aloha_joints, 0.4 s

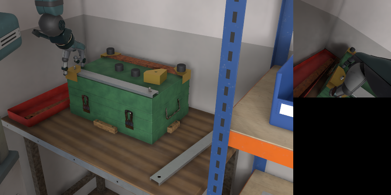R joints 15 56 127 -43 17, 505 -91 185, 12 15 -98, 88 -48 3, 50, tips 15 3 124, 15 90 126, 6 44 72. Torso joints 794. Base. Camera -583 -465 634, 88 9 -46, 9 -100 -1
[0.256, 0.971, 2.213, -0.747, 0.303, 0.52, 0.015, 0.003, 0.124, 0.015, 0.090, 0.126, 0.006, 0.044, 0.072, 0.794, 0.000, 0.000, 0.000]

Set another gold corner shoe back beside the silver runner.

[0.256, 0.906, 2.248, -0.717, 0.303, 0.52, 0.015, 0.003, 0.124, 0.015, 0.091, 0.126, 0.006, 0.044, 0.074, 0.794, 0.000, 0.000, 0.000]
